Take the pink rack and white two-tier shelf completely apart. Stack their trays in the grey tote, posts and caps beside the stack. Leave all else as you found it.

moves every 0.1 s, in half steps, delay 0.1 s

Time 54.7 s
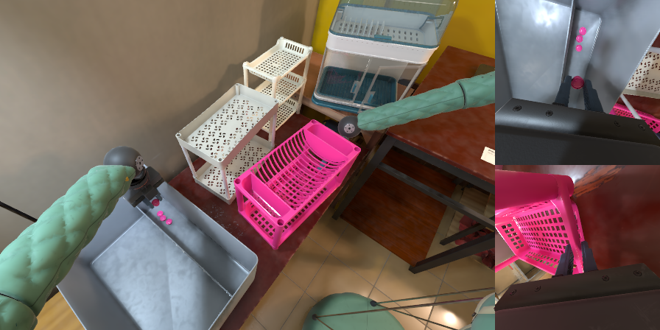C555 R572713390459583462561556556016e702602389 L417672331500600500562500578024e428565213

L504604499
L504606497
L502604498
L502606498
L502596500e520556553
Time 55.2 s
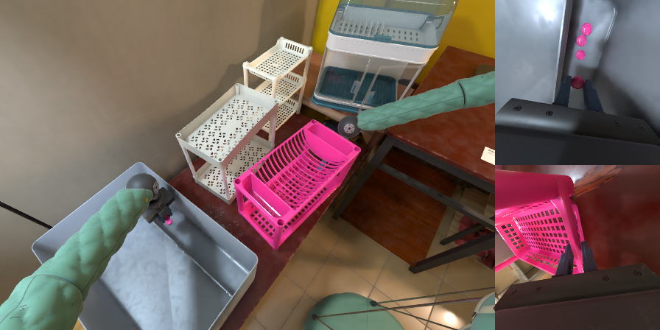C555 R572713390459583462561556556016e702602389 L417702330500600500562500578024e430578221

L504586499e520552555
L502560500
L502542498
L502518498
hold
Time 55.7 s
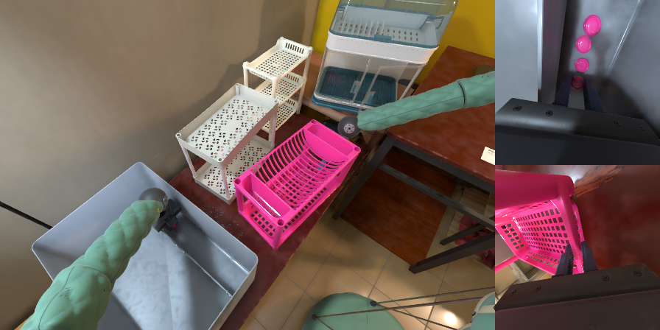C555 R572713390459583462561556556016e702601389 L417721330500600500562500578024e434589229

hold
hold
L502496500
hold
L502496500500500500514
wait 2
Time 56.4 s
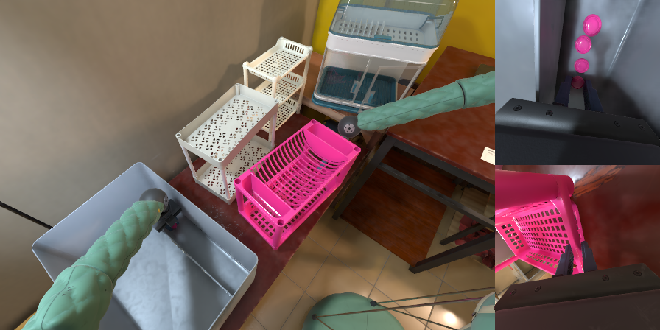C555 R572713390459583462561556556016e702602389 L417721331500600500562500578028e434589229

hold
L504484499
L504464499
L502436498
L502412498
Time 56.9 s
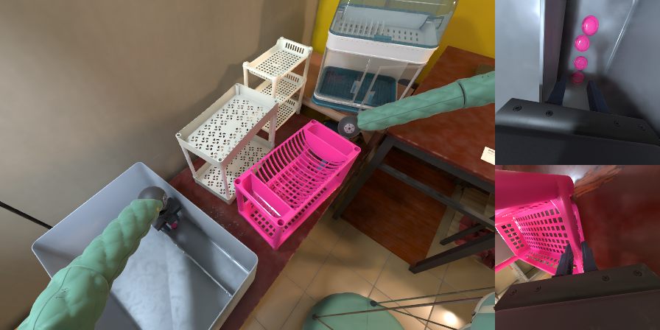C555 R572713390459583462561556556016e702601389 L417716331500600500562500578038e433588228

L502396498
L502392500
L502388500e492454487
L502388500e492454491
L504390499e494462491
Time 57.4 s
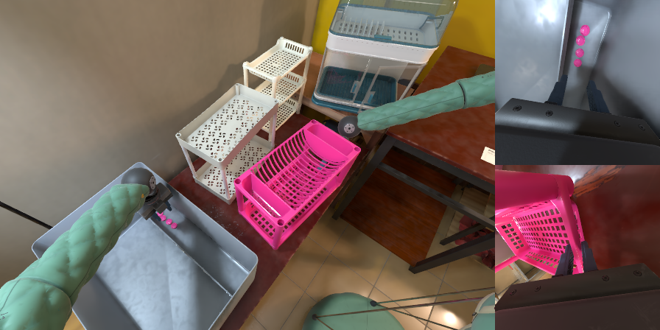C555 R572713390459583462561556556016e702601389 L417688330500600500562500578038e430575219

L504390499e496466489
L511388502e497466494
L519394505498502500500e498464500
L535400512
L552406517500502500500
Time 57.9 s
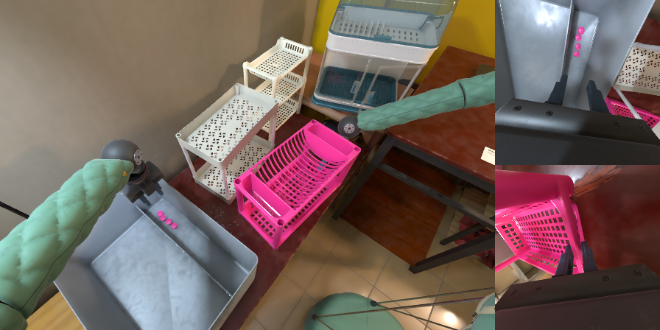C555 R572713390459583462561556556016e702602389 L420660331500600500563500578038e428563211

L571420522500504500500
L584440526
L595456530e503488550
L599468533500504498500e507488560
L606476536
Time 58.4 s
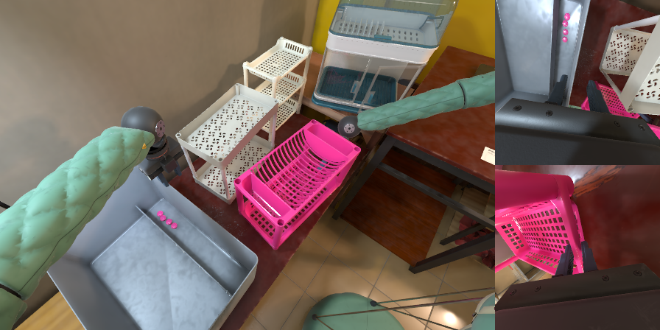C555 R572713390459583462561556556016e702602389 L441643339499600500564500577038e428556215

L606488534500504500500
L604494534
L608498536500502500500e514506581
L606500534500504498500e516504580
L603500532e518506580
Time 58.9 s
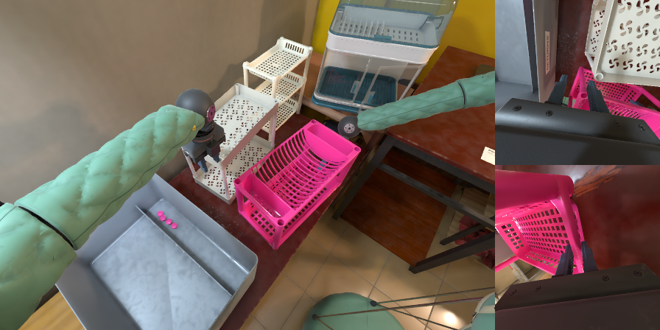C555 R572713390459583462561556556016e702602389 L469641349500600500567501574038e430555230

L603500532500504500500e523506585
L603500532e526508587
L603500532500502500500e528512586
L606498534e532510588
L606500534500504500500e536510589
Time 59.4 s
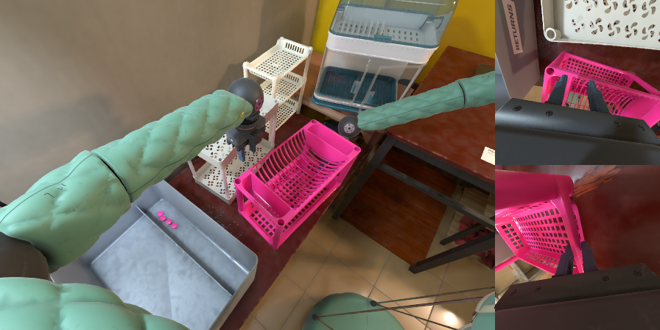C555 R572713390459583462561556556016e702601390 L497642358500600499569501573038e435555250

L601500533e540508588
L603500532502504498500
L601500533
L601502531500502500500
L603502532500504500500
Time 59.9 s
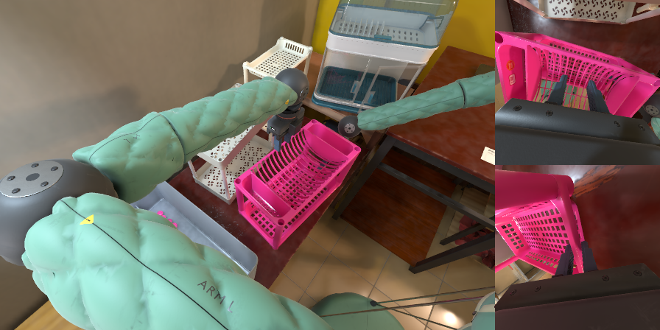C555 R573713390459583462561556556016e702601390 L525643368500600500571500571038e445557271

L603504532e563514588
L601506533502504500500
L599510531
L599518531
L580528524
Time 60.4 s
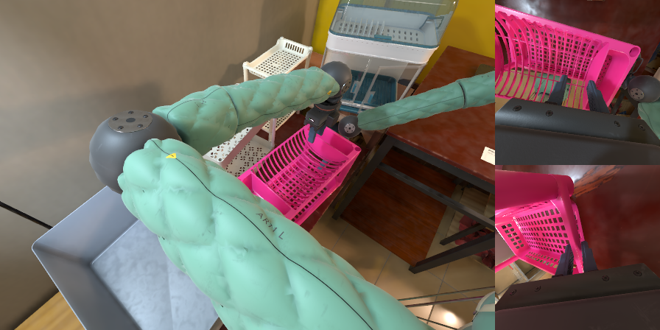C555 R573713391459583462561556556016e702601390 L553646378500600500573500568038e461560293

L553542515
L527550505500502498500
L508552501
L500552498
L499548496e516530511
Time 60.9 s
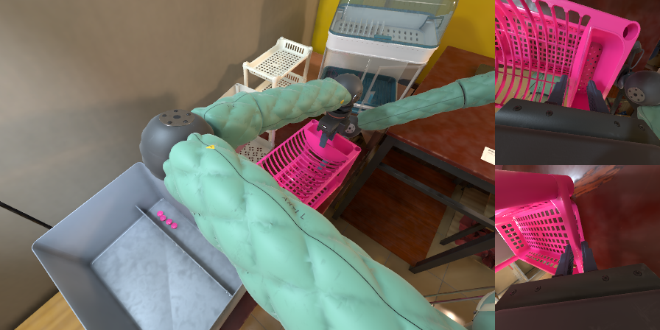C555 R573713391459583462561556556016e702601390 L563658382500600499573500568038e470568303

L499534496
L500512498
hold
hold
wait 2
L499498496
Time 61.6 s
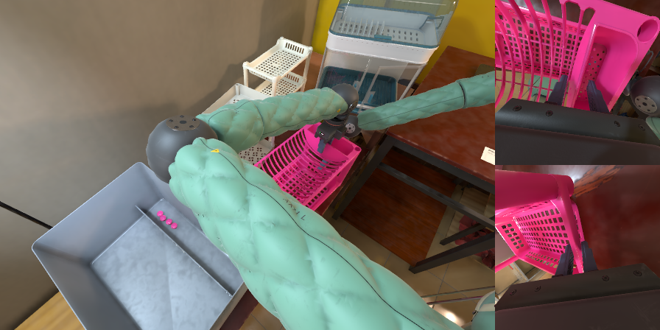C555 R573713391458583462561556556016e702601390 L563665382500600500574500568038e471571303

L497498494
hold
hold
hold
L498498498500500500462
hold
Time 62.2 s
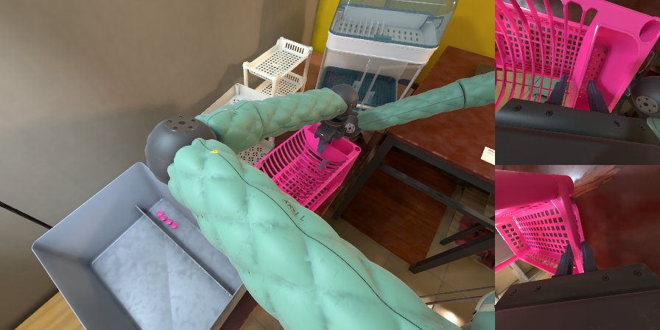C555 R573713391458583462561556556016e702601390 L563665382500600499574500568038e471571303

L498496498
hold
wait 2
L498484498
L499474496
L499462496
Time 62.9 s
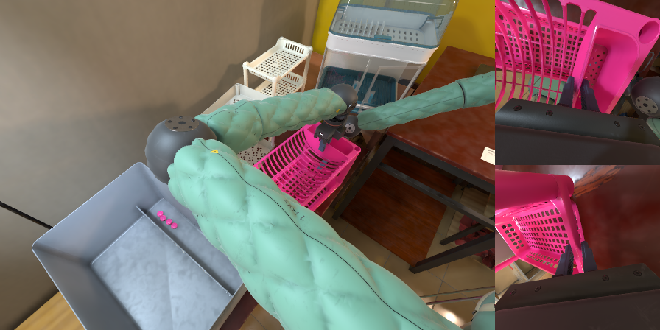C555 R572713391459583462561556556016e702601390 L563665382501600499574500568015e471571303

L502454498
L500446498
L497446494
L490428492498498502500
L477416488498496502500
